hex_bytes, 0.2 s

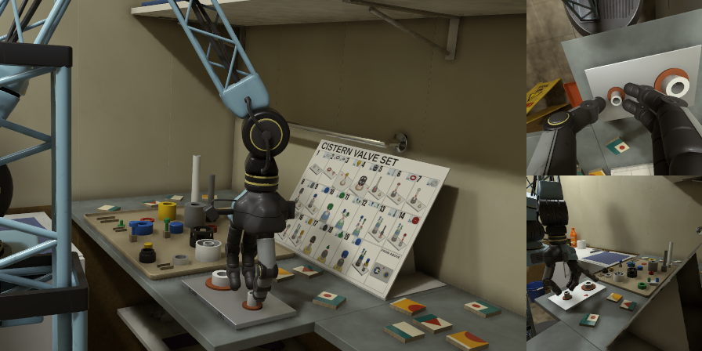R 11 387 958, 0 100 1, -32 -1 95, 28, tips 0 -27 176, 30 24 178, 0 24 178, -30 124 158. Base. Camera 447, 1 19 98, 100 -6 0

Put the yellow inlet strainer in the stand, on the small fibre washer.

80980A7BA800800800CFC800800800800800800800800800800800800800800800
